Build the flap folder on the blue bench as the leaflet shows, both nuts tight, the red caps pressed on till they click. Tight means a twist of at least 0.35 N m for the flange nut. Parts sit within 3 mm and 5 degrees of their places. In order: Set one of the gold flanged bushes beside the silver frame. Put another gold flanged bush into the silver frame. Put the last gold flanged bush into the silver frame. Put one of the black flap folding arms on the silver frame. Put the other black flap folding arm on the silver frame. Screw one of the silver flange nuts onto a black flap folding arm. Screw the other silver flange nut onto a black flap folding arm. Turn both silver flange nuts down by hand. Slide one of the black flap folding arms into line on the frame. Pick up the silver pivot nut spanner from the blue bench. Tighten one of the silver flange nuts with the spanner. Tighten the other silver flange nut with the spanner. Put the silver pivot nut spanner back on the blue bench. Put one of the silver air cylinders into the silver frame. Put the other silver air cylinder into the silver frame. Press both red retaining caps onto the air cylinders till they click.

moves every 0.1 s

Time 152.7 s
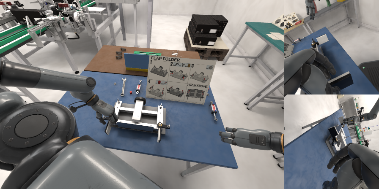C549 R595624296507587550401500515028t517524623i526570625m506569624r487541567e621528203 L454639321499597478401502514028t517476623i525431625m506431625r487459566e393528292 E531549

L500478500
L500485500
L500493500
hold
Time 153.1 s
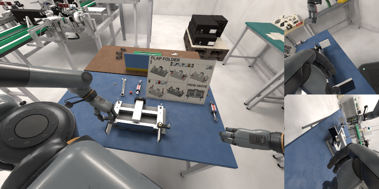C549 R595624296507587550401500515028t517524623i526570625m506569624r487541567e621528203 L454630321499597478401502514028t517476623i525431625m506431625r487459567e391527286 E531549

hold
hold
hold
B502500508
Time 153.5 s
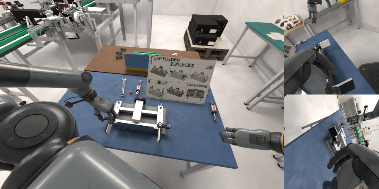C549 R595624296507587550401500515028t517524623i526570625m506569624r487541567e621528203 L454630321499597477401502514028t517476623i525431625m506431625r487459567e391527286 E531549

B506500521
B511500537
R499501503 L499501502 B515501551
B518501561
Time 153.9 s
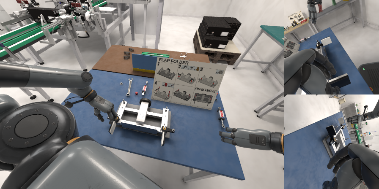C549 R595624296507586550401500515028t517524623i526570625m506569624r487541567e622528207 L454630321499597478401502514028t517476623i525431625m506431625r487459567e390527285 E531549

L499500501500499500500 B520501568
R499499501 B522501571
R499499500 L499500499 B522502574
B521502572
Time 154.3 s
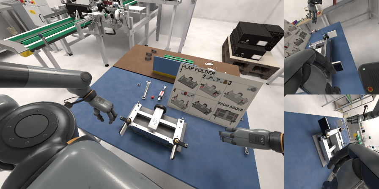C549 R595624296507587550401500515028t517524623i526570625m506569624r487541567e621528203 L454630321499597478401502513028t517476623i525431625m506431625r487459567e391527285 E531549

B519501565
B517501554
B514501543
L501499499 B509501531
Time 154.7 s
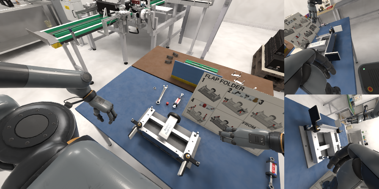C549 R595624296507587549401500515028t517524623i526570625m506569624r487541567e621527203 L454631321499597478401502513028t517476623i525431625m506431625r487459567e391527284 E531549

R501500498 B505500515
R501500497 L501499499
hold
L501500499500501500500
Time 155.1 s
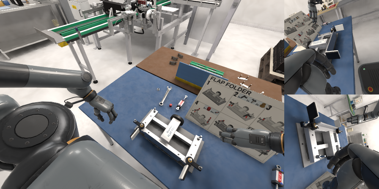C549 R595624296507587550401500515028t517524623i526570625m506569624r487541567e621528203 L454630321499597478401502513028t517476623i525431625m506431625r487459567e391527285 E531549

hold
hold
hold
hold
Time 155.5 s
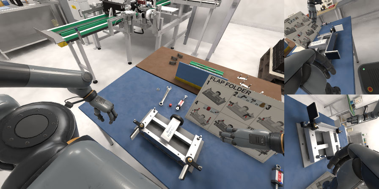C549 R595624296507587550401500515028t517524623i526570625m506569624r487541567e621528203 L454631321499597478401502514028t517476623i525431625m506431625r487459567e391527286 E531549

hold
Lt500501501i500497501m500501499
Lt500510502i501488502m500511492
Lt500523502i502475502m500519478
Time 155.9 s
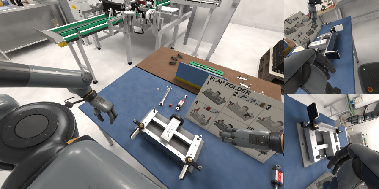C549 R595624296507587550401500515028t517524623i526570625m506569624r487541567e621528203 L454630321499597478401502514035t517482625i526423627m506439619r487459567e391527286 E531549

Lt500531499i503470499m500522461
Lt500526496i502478496m500513463
Li501489497m500504477
Lm500501491
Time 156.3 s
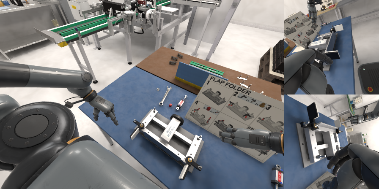C549 R595624296507587550401500515028t517524623i526570625m506569624r487541567e621528203 L454630321499597478401502514070t516512622i529395624m506456577r487459567e391527286 E531549

Lm500500496
Lm500500498
hold
Rt500495501i501507501m500495497
Rt500482502i502519502m500483484
Rt500471500i503529500m500478467
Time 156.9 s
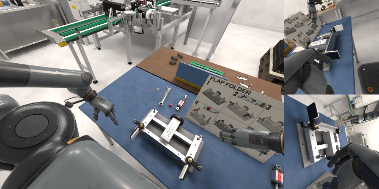C549 R595624296507587550401500515035t517518625i526578626m506561618r487541567e621528203 L454630321499597478401502514071t516513622i529395624m506456575r487459567e391527286 E531549

Rt500470497i502527497m500482462
Rm500493473
Rm500498485
Ri500502500m500500493
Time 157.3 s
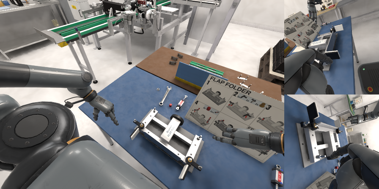C549 R595624296507587550401500515068t517489622i529605623m506544579r487541567e621528203 L454630321499597478401502514071t516513622i529395624m506456575r487459567e391527286 E531549

hold
Rt500499500
hold
hold
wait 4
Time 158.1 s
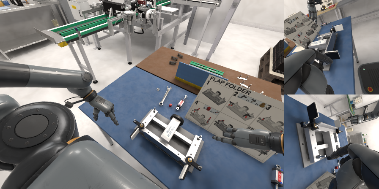C549 R595624296507587550401500515070t517487622i529605624m506544575r487541567e621528203 L454630321499597478401502514071t516513622i529395624m506456575r487459567e391527286 E531549

R508500493499503502500t500504501i499497501 L506500507501497500500t500490502i499508501
R517501485498508504500t500509502i499491501e498506480 L514499516501494501500t501484501i499513501
R526502477497512506500t500510501i499489501e497511470 L523499525501491501500t501483497i499514499
R534502471496515508500t500511500i499488498e494510466 L530499531502488501500t500487492i499512493
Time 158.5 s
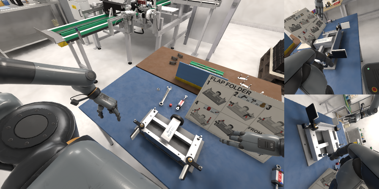C549 R600624292508588547403497522060t517494623i528598625m506544575r487541567e621530195 L458630326500598478400501508053t517500623i528406625m506456575r487459567e393527291 E531549

R540502467495517509500t500511495i499488493e492508468 L534499537503486502500t500488486i499512486
R541503465494518509500t500512488i499487486e490504470 L535500540504485502500t500489488i499511486
R542503465494519509500t500512485i499489486 L536500541504485501500t500490493i499510492
R541502465494519509500t500511489i499490492 L536500540504485501500t500496500i500501500
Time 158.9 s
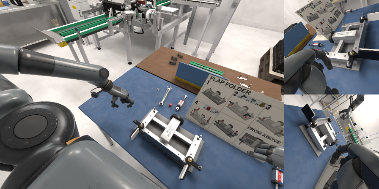C549 R619626275507593537415486551032t517512613i527578612m506544575r487541567e616531182 L475630344501598483401499485026t517483608i527425609m506456575r487459567e399528304 E531549

R541502465494519508500t500511495i499495498 L535500540504484502500t501486496i499513495m500500498r500500498
R542503466494520508500t500503499i499495500 L536500540504484502500t500497499i500504499m500500501r500501500
R545503469494521508500t501504500 L536500541504484501500t501490496i499512495m500500499r500500499e524503529
R548503476493522507500t501506498i500493497m500500498r500500499 L536500541504485501500t499505501i500497502m500500501r500500501
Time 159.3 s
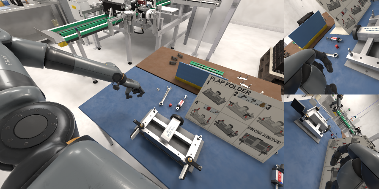C549 R638627261504596527436482575020t517520608i526571609m506544575r487541567e614531177 L491630362502599487408497462013t518474607i526433607m506456575r487460566e408531317 E531549

R549503494493523507500t500500499i500499500m500500499r500499500 L537499541504485501500t500500499i500502500m500500499
R550503512493524506500t500501499i500497499 L537500541504484501500t499505501i500495502m500500501
R547503527493523505500t499499501i500502501m500500501r500500501 L537500542504484501500
R543502535493522504500t500500501 L536501542504485501500
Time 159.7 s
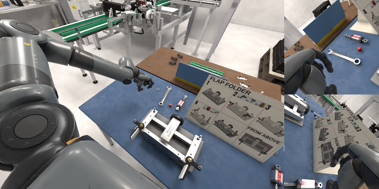C549 R659629263501599515467486594016t517523607i526568608m506544575r487540567e618534185 L507630379502600492419497442016t517477607i526431609m506456575r487460566e421535329 E531549

R542502538493521502500 L535500542504485502500e533517520
R540503539493520501500 L535501541504484502500e538516519
R535510538494519501500e510518541 L534505539504485501500e541518517
R529518536495517501500 L532512536504486501500
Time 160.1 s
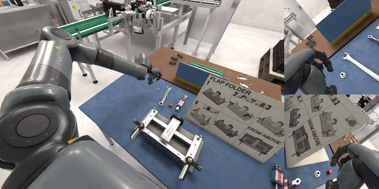C549 R676631279500600504498496600017t517522608i526570609m506544575r487540567e624540202 L522631397501600496434498425018t517478607i526430609m506456575r487460566e437542337 E531549

R515529528496512501500 L525523529503489502500
R502534523498507500500 L518531522503492501500
R493536516499503499500 L509537513503495500500
R489535511 L503537506502497500500
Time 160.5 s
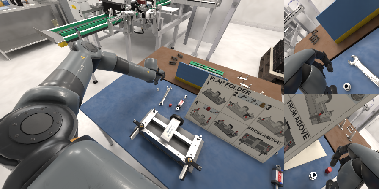C549 R679645288498600500510501599017t517522608i526570609m506544575r487540567e624551214 L531644406500600499443500417018t517478607i526430609m506456575r487460566e451554339 E531549

R490528507 L499530502
R492520505 L499522500
R496511503 L499512500
L499504500
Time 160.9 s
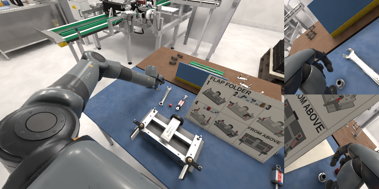C549 R676654291499600500510501599017t517522608i526570609m506544575r487540567e624557217 L531654407500600500444500417018t517478607i526430609m506456575r487460566e454562339 E531549

hold
hold
hold
hold
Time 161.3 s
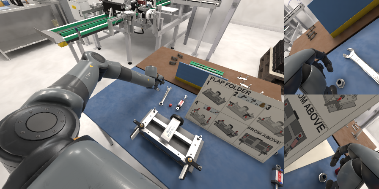C549 R676654291499600500510500599017t517522608i526570609m506544575r487540567e624557217 L531654407500600500444500417018t517478607i526430609m506456575r487460566e454562339 E531549

L500506500
L500512500e506505499
L501516500
L501517501
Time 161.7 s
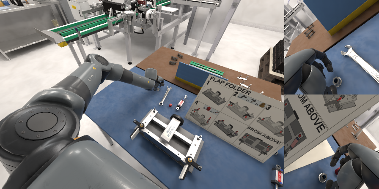C549 R676654291499600500510500600017t517522608i526570609m506544575r487540567e624557217 L531659407500600500445500417018t517478607i526430609m506456575r487460566e456564338 E531549

L500516500
L500511500
L500505500
hold
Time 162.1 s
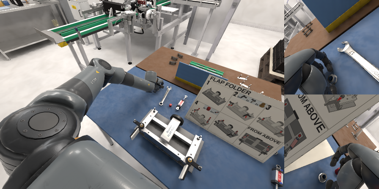C549 R676654291499600500510500600017t517522608i526570609m506544575r487540567e624557217 L531663407500600500444500417018t517478607i526430609m506456575r487460566e458568337 E531549

hold
hold
Lt500495500i499505500
hold
Li499505500
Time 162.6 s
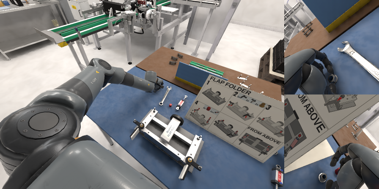C549 R676654291499600500510500600017t517522608i526570609m506544575r487540567e624557217 L531663407500600500444500417013t517474607i526434609m506456575r487460566e458568337 E531549

Li499505500
Lt500499500i499505500
Lt500498500i499505500
Lt500497500i499505500
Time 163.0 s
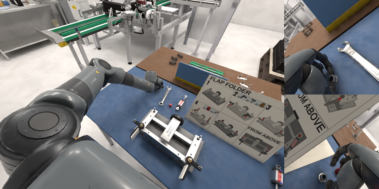C549 R676654291499600500510500600017t517522608i526570609m506544575r487540567e624557217 L531663407500600500444500417008t517472608i525440609m506456575r487460566e458568337 E531549

Lt501499499i500501499m500500499
Lt501497498i500503497m500500498r500500498
Lt501494497i499505496m500500497r500500497
L500495500t501495498m500500497r500500497
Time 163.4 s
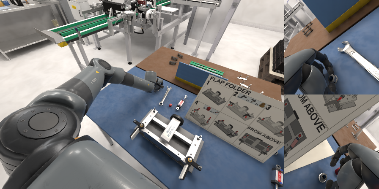C549 R676654291499600500510500600017t517522608i526570609m506544575r487540567e624557217 L531663407500600500444500417008t517472607i525439609m506456573r487460564e458568337 E531549

L500485500m500500497r500500497
L500472499500501500500m500500497r500500497
L499461496500503500500m500500497r500500497
L497455491500506500500e480463504
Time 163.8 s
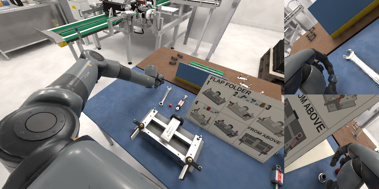C549 R676654291499600500510500600017t517522608i526570609m506544575r487540567e624557217 L531650406500600501442501419008t517472608i525439609m506456569r487460560e453560339 E531549

L494452485500510500500m500500497r500499497
L491456476499515500500
L487464466499521501500m500500497r500499498
L485476460499526501500
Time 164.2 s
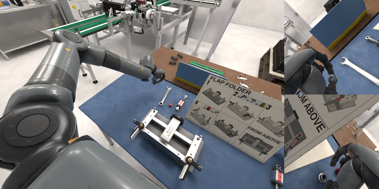C549 R676654291499600500510500600017t517522608i526570609m506544575r487540567e624557217 L527632394500600501423501436008t517472608i525439609m506456565r487458558e441544338 E531549

L485487458499528500500m500499498r500499499e480469491
L485495457499528500500e485472491
L485499457499528500500
L484501457499528501500t501494498i499507498m500500499r500499499
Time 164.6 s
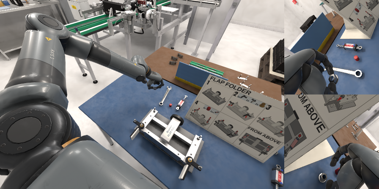C549 R676654291499600500510500600017t517522608i526570609m506544575r487540567e624557217 L520630376500600501404501473008t517471608i525439609m506455564r486458557e433533334 E531549

L485500456499529501500
L485500456499529500500
L485500457499529500500
L485500457499529500500
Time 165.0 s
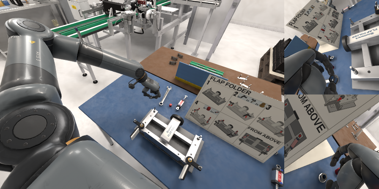C549 R676654291499600500510500600017t517522608i526570609m506544575r487540567e624557217 L514630358500600502401500515008t517472608i525440610m506455563r486457556e424534330 E531549

L485500456499528500500e489502494
L485500457499528501500e492499495
L485500457499529501500e494500496
L485501458499528500500e495502497
